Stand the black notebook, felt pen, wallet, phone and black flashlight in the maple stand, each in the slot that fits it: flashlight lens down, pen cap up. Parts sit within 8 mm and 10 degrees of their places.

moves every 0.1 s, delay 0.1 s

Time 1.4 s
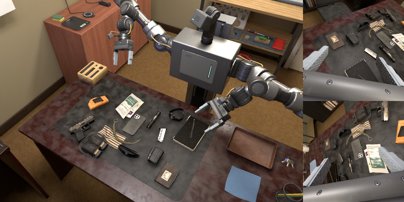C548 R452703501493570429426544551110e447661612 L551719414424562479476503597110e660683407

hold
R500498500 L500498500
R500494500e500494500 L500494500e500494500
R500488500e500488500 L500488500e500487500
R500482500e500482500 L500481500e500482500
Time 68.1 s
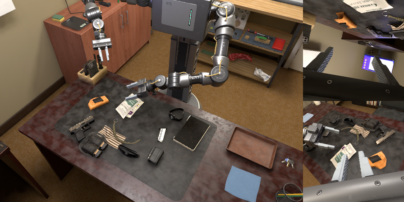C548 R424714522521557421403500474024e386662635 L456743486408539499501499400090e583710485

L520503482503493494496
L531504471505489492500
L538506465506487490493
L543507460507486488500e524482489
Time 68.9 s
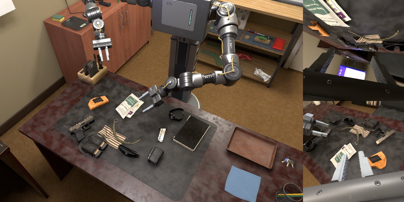C548 R424714522521557421403500474024e386662635 L481748463423561481530508405083e597701479

L545507460507485487497
L545506461507485488500e507481493
L545507462507486488497e504480493
L546507461507486487500e501480493
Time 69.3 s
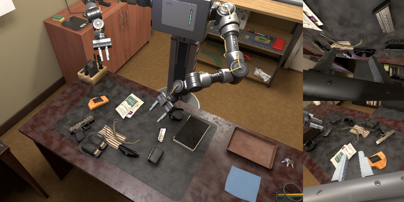C548 R424714522521557421403500474024e386662635 L499750446440575473551510415075e602694476

L545506462506485487495e496482494
L545506463506485487500
L545507463507485487500
L543513465507486488500
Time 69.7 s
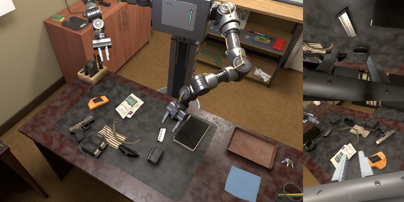C548 R424714522521557421403500474024e386662635 L518753430461587470569506428067e602686474

L537519469506488489500
L525524479503492492500
L512522490501496496500
L504515497
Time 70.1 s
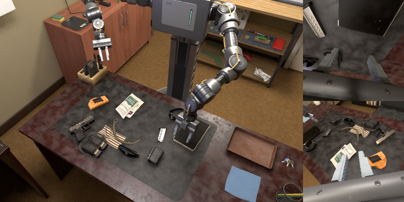C548 R424714522521557421403500474024e386662635 L533760417479594472581501441067e595684473

hold
L500500500500500500500
hold
hold
